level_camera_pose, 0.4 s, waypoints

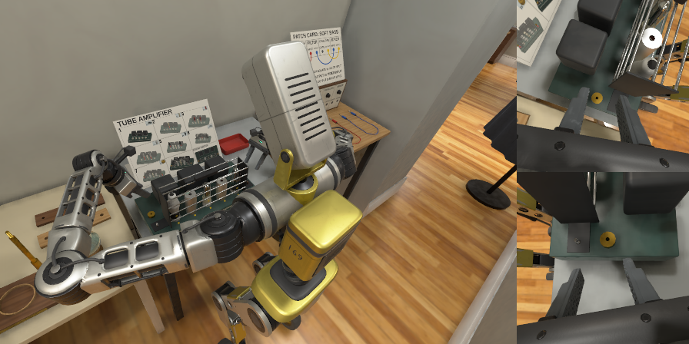R 65 763 866, -35 84 -41, -77 0 64, 52. L -303 672 581, 35 86 38, 73 1 -69, 36. Base. Camera 885, 8 68 73, 99 -12 0
R516691467465584459423500564052 L424668395535586538573501431036 B500500500

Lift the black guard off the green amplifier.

R523689472465584459423500564055 L435651400534588533569500427036
